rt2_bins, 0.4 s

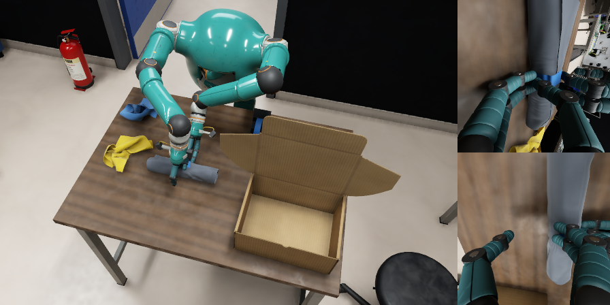R 664 -2 71, 15 -8 -99, -99 -1 -15, 63, tips 0 -41 146, 12 40 147, -12 38 147. L 570 5 31, 79 0 -62, 62 -1 79, 0, tips 0 4 145, 12 -4 146, -12 -2 146. Base. Camera 1329 351 1184, -58 -14 -80, -25 97 1

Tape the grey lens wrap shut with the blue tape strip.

0 129 128 128 128 128 128 118 128 128 128 128 128 128 128 131 127 126 128 128 128 128 128 255 128 128 128 128 128 128 128 128 128 128 128 128
